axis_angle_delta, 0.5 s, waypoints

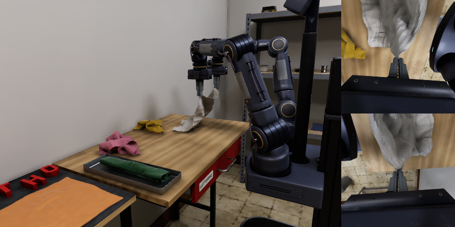R 440 -215 1013, 0 0 -100, 100 2 0, 2. L 435 21 1011, 0 0 -100, -100 -2 0, 2. Base. Camera -107 1166 1219, 52 -82 -24, -85 -53 -3

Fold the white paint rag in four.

right position: 0.0 0.0 0.3; rotation: 0.10 0.29 -0.95 0.1; gripper: 0.3
left position: 0.1 0.0 0.4; rotation: -0.17 -0.26 0.95 0.1; gripper: 0.3
base: 0.0 0.0 0.0
